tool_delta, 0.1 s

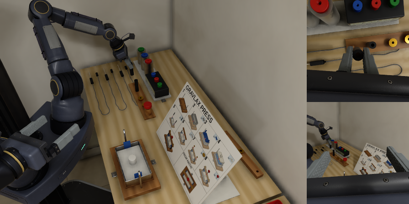R -264 495 478, 49 7 87, 86 -19 -47, 110. L -160 837 1238, 38 92 5, 12 0 -99, 19. Base. Camera 993, -3 67 74, 100 5 0

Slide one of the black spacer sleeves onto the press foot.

R500500500 L504528459499501506481 B500500500
